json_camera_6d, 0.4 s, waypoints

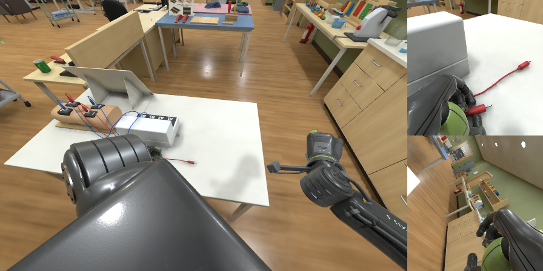R 363 47 470, 55 24 80, 20 -97 15, 18, tips 17 24 107, 17 70 107, 6 44 74, -10 41 65, -21 39 60. L -232 135 723, 47 71 52, -45 70 -56, 9, tips 17 -29 107, 18 -62 108, 7 -44 74, -10 -40 66, -21 -39 60. Base. Head 45 52. Camera 651, 0 -62 -79
{"right": {"position": [0.363, 0.047, 0.470], "rotation": [-0.809, -0.082, 0.582, 0.204, -0.968, 0.149], "gripper": 0.018, "thumb": [0.017, 0.024, 0.107], "index": [0.017, 0.070, 0.107], "middle": [0.006, 0.044, 0.074], "ring": [-0.010, 0.041, 0.065], "little": [-0.021, 0.039, 0.060]}, "left": {"position": [-0.232, 0.135, 0.723], "rotation": [0.760, -0.031, -0.649, -0.446, 0.702, -0.555], "gripper": 0.009, "thumb": [0.017, -0.029, 0.107], "index": [0.018, -0.062, 0.108], "middle": [0.007, -0.044, 0.074], "ring": [-0.010, -0.040, 0.066], "little": [-0.021, -0.039, 0.060]}, "base": [0.000, 0.000, 0.000], "head": [0.787, 0.907]}

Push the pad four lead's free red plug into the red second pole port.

{"right": {"position": [0.363, 0.047, 0.470], "rotation": [-0.809, -0.081, 0.582, 0.205, -0.967, 0.149], "gripper": 0.019, "thumb": [0.017, 0.023, 0.107], "index": [0.017, 0.070, 0.107], "middle": [0.006, 0.044, 0.074], "ring": [-0.010, 0.041, 0.066], "little": [-0.022, 0.039, 0.060]}, "left": {"position": [-0.232, 0.135, 0.723], "rotation": [0.759, -0.033, -0.651, -0.446, 0.701, -0.557], "gripper": 0.001, "thumb": [0.018, -0.033, 0.106], "index": [0.019, -0.054, 0.109], "middle": [0.007, -0.044, 0.074], "ring": [-0.010, -0.040, 0.066], "little": [-0.021, -0.039, 0.060]}, "base": [0.000, 0.000, 0.000], "head": [0.785, 0.907]}
